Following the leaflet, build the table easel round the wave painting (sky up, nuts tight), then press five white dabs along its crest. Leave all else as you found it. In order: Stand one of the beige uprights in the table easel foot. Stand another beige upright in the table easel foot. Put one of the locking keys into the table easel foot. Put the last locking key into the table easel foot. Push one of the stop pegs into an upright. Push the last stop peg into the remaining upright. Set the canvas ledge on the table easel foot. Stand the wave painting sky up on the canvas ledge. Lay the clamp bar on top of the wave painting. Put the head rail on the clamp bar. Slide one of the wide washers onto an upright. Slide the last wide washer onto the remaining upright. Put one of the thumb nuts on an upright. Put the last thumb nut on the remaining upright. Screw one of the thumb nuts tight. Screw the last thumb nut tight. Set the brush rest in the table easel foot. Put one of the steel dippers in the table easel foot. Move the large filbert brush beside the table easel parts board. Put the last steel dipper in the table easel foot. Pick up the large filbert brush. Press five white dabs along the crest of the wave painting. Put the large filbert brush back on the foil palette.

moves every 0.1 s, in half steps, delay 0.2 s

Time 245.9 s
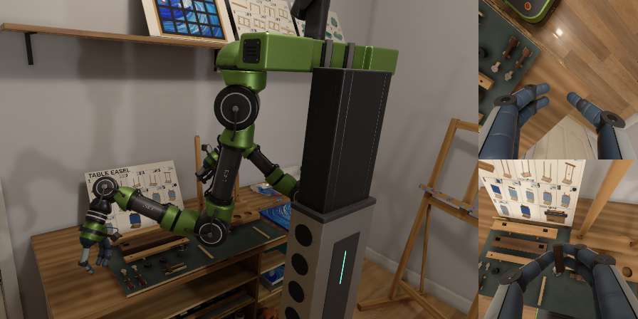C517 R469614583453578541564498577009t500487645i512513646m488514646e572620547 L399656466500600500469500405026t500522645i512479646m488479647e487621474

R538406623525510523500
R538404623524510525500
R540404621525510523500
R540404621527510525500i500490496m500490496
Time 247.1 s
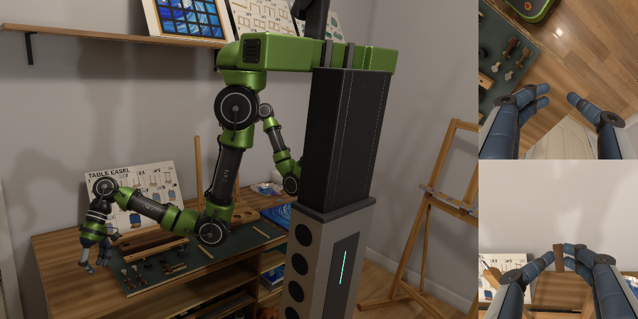C517 R489569646439528574577498564009t500487645i512513646m488513646e570615567 L399655466500600500469500405026t500522645i512479646m488479647e488621474

R519566561515508516500
R509610524507504508500
R508630499
R514638485
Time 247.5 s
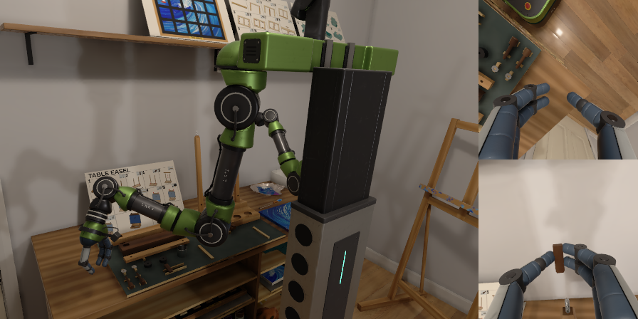C517 R493576659440513579580500561009t500487645i512513646m488513646e576617564 L399655466500600500469500405026t500522645i512479646m488479647e488621474

R516642482
R517642480
R516642482
R516642482
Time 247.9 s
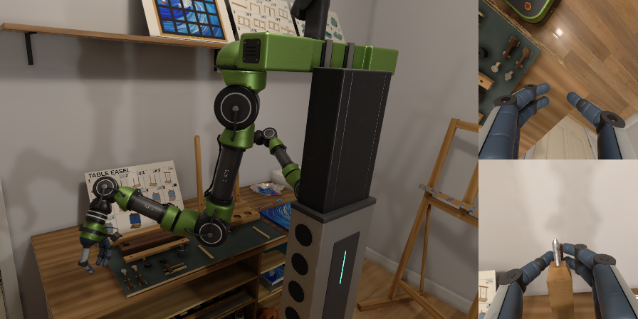C517 R495596657440512579580501560009t500487645i512513646m488513646e582620552 L399655466500600500469500405026t500522645i512479646m488479647e488621474

R516642482
R514640481
R514640481
R517640480
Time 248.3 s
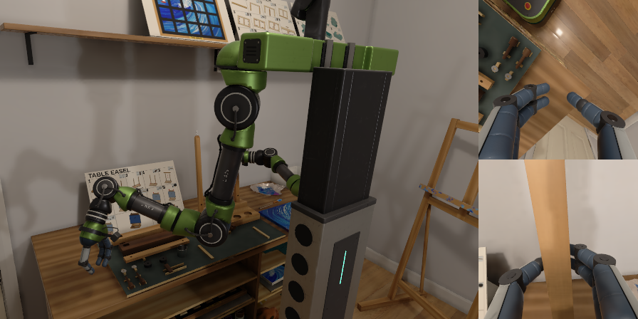C517 R497620654440512579580501560009t500487645i512513646m488513646e586621545 L399655466500600500469500405026t500522645i512479646m488479647e488621474

R517640480
R518630479497500498500
R519616477494500495500
R521594471490500493500
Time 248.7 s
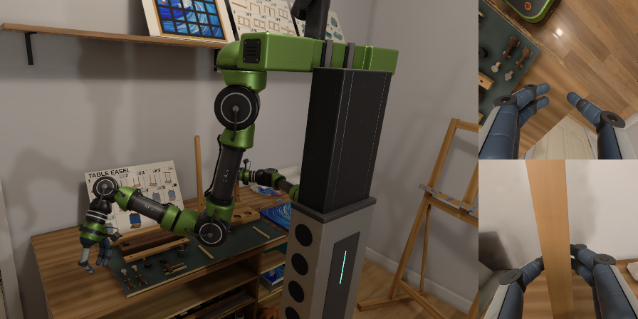C517 R500646651440512579580501560009t500487645i512513646m488513646e587621543 L399655466500600500469500405026t500522645i512479646m488479647e487621474

R524574468486500489500
R526560465482500487500
R527552467482500487500
R519536477487500490500
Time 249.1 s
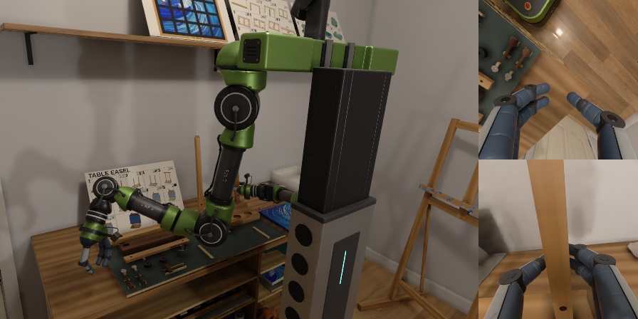C517 R503661646441521578580501560009t500487645i512513646m488513646e589622541 L399655466500600500469500405026t500522645i512479646m488479647e487621474

Rt500510496
hold
hold
hold
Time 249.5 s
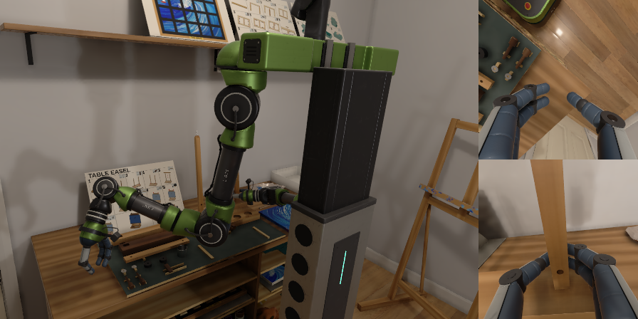C517 R505666643442528577580501560009t500487645i512513646m488513646e590622539 L399655466500600500469500405026t500522645i512479646m488479647e487621474

hold
R502500497
R504504498
R504508498
R504512498
R504512498
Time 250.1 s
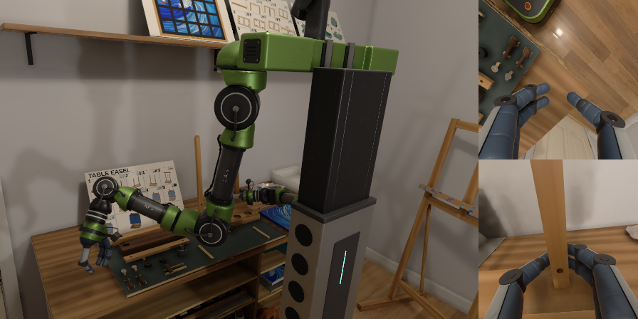C517 R506666643442528577580501560009t500487645i512513646m488513646e590622539 L399655466500600500469500405026t500522645i512479646m488479647e487621474

R505514496
R505512496
R504512495
R502512497
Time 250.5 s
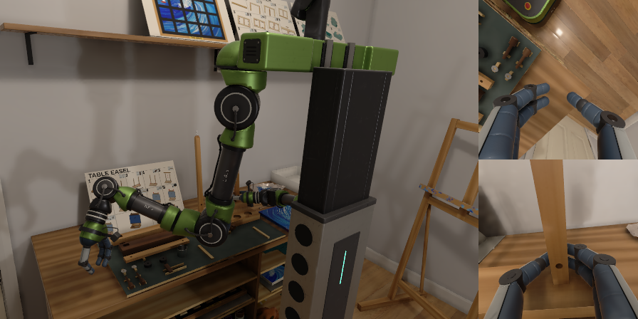C517 R506668643442528577580501560009t500487645i512513646m488513646e589622539 L399655466500600500469500405026t500522645i512479646m488479647e487621474

R502508497
hold
hold
R504500495
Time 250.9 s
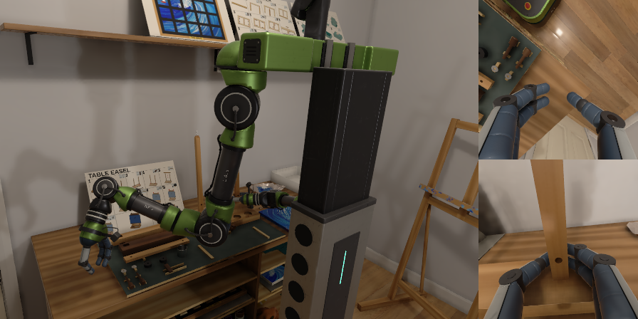C517 R506670643442527577580501560009t500487645i512513646m488513646e589622540 L399655466500600500469500405026t500522645i512479646m488479647e487621474

R505498494t500507497i500492497m500492497
Rt500503499i500497499m500497499
R506498495t500499500i500501500m500501500
Rt500498500i500503500m500502500
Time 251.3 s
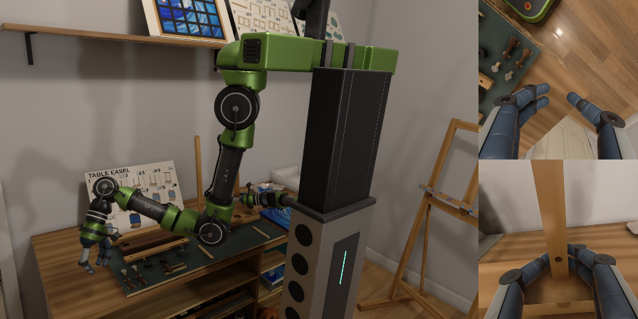C517 R506670642442528577580501560009t500487645i512513646m488514646e589622539 L399655466500600500469500405026t500522645i512479646m488479647e487621474

Rt500497500i500504500m500503500
Rt500496500i500505500m500503500
Rt500493500i500506500m500505499
Rt500493500m500505499
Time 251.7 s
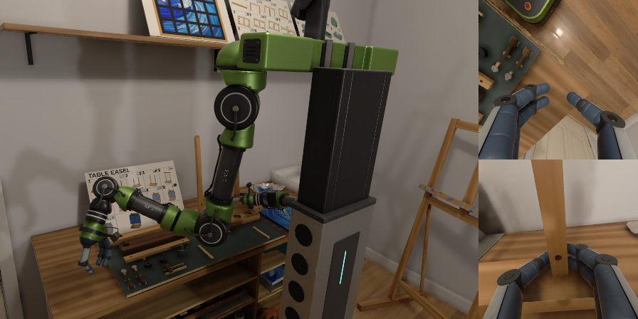C517 R506670642442528577580501560016t500483645i512516646m488518647e590622539 L399655466500600500469500405026t500522645i512479646m488479647e488621474

Rt500496500
Rt500499500m500501500
Rt500498500i500503500m500502500
hold
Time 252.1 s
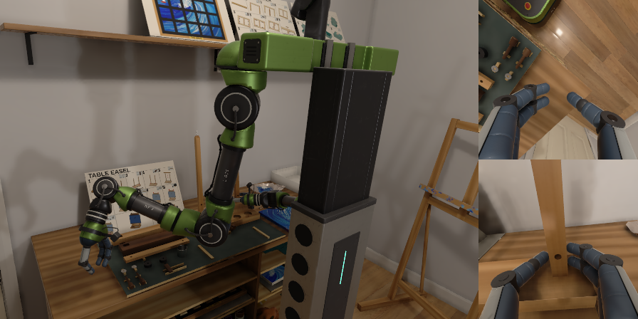C517 R507670642442528577580501560028t500477645i512522646m488522646e590622539 L399655466500600500469500405026t500522645i512479646m488479647e487621474

Rt500496500i500504500m500504500
hold
hold
hold
R504498495
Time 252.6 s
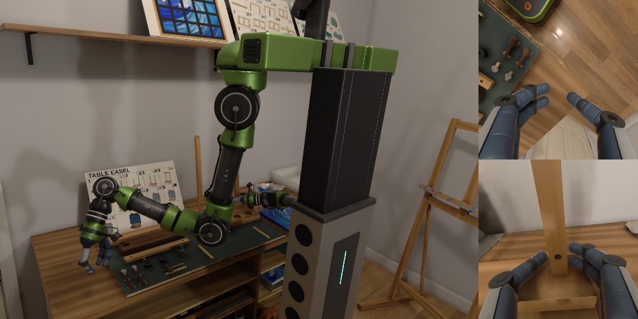C517 R507670642442528577580501560035t500473645i512525646m488526646e590622539 L399655466500600500469500405026t500522645i512479646m488479647e487621474

R518492476
R535488453
R548484436
R548482431t500501500
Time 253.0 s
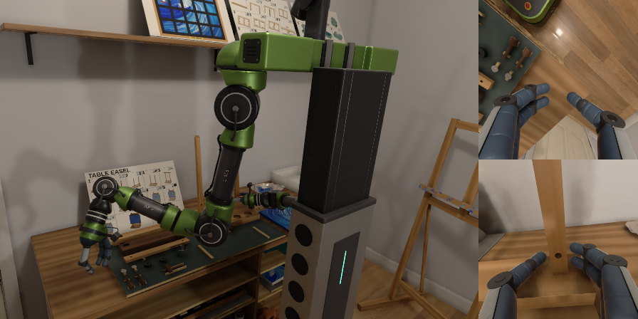C517 R509669639442528577580501560036t500473645i512526646m488526646e591621535 L399655466500600500469500405026t500522645i512479646m488479647e487621474

R534482433495496494500m500499500
R514486438487490488500m500501500
R481490431475484479500t500504499i500497500m500498500
R454494418469480475500t500501500i500499500
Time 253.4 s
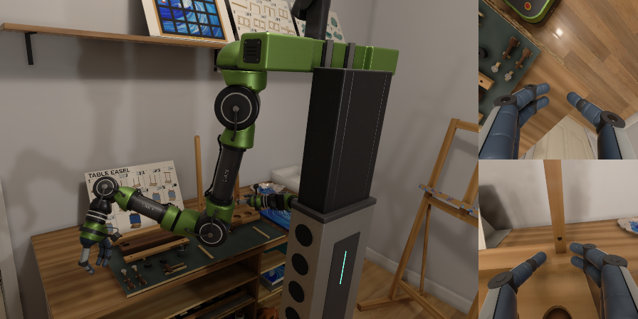C517 R514666626441533573578500563035t500474645i512526646m488526646e597620524 L399655466500600500469500405026t500522645i512479646m488479647e487621474

R431496402467480471500t500503500i500498500
R422498387469478472500t500500501m500498500
R418498379469480472500t500503500i500498500
R417500376470480473500t500500501i500499500
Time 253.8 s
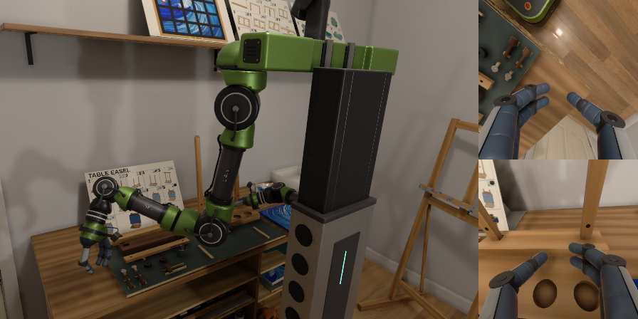C517 R503666610441555558570500571031t500476646i512524646m488524646e601619523 L399655466500600500469500405026t500522645i512479646m488479647e487621474

R417498376470482473500t500499500
R418500375472482474500t500500499m500501500
R418498375472484474500t500500499i500499500m500499500
R421500372473486473500t500501500m500498500
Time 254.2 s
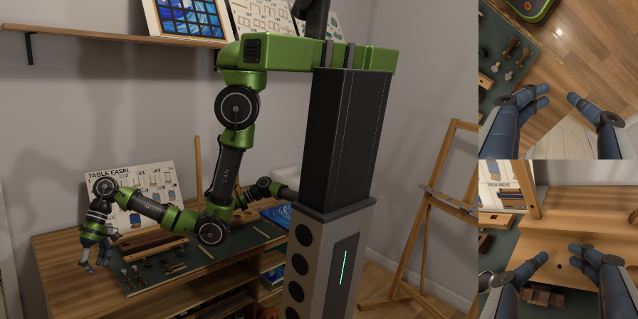C517 R489667589446573542563502578030t500477645i512523646m488524646e602620530 L399655466500600500469500405026t500522645i512479646m488479647e487621474

R421498372473488473500t500503500i500498500
R422500370476488472500t500501500
R422500370476490472500t500503499i500497500m500498500
R423500368477490471500t500499500i500500501m500499500
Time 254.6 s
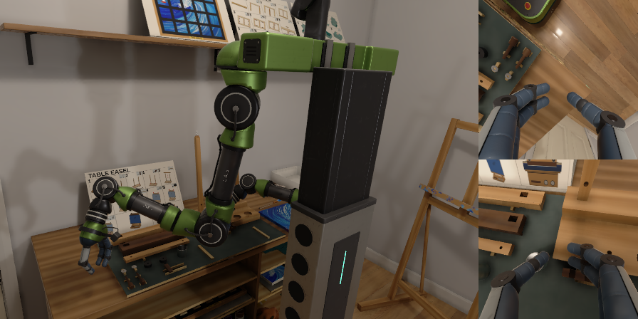C517 R476667567456585528558503581026t500478645i512521646m488522646e594621538 L399655466500600500469500405026t500522645i512479646m488479647e487621474

R424500367477492471500
R427500366480494470500t500499501i500501500
R430502366480494470500
R430504366481496469500
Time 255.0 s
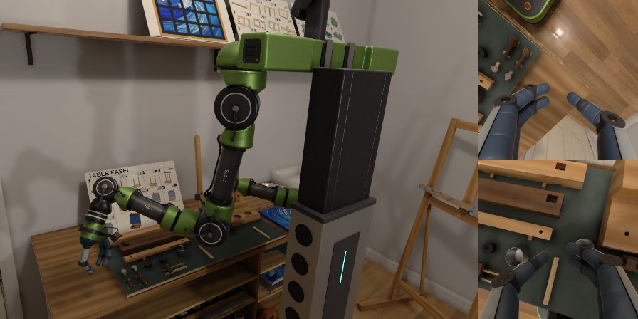C517 R463668545471594516555503583026t500478645i512521647m488521646e577621541 L399656466500600500469500405026t500522645i512479646m488479647e487621474

R433506366483496470500
R434508364483498470500
R437508364483498470500
R442508370484500471500
